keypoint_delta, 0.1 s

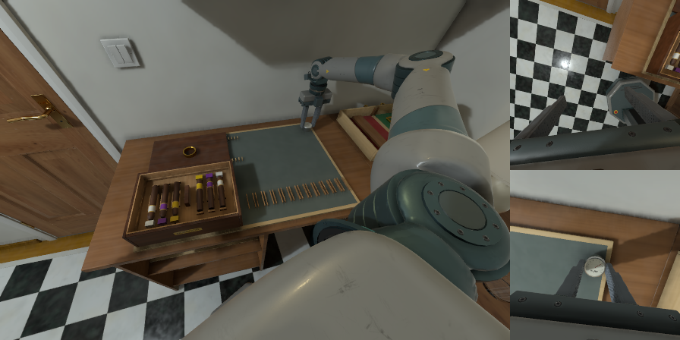R 260 556 747, 0 100 0, 98 0 21, 46. L -557 327 42, 0 100 0, 80 0 60, 128. Base. Head -37 50. Camera 1430, 0 77 63, 100 0 0

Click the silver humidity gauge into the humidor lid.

R500498500510501503490501498 L500500500500500500500500500 E501500
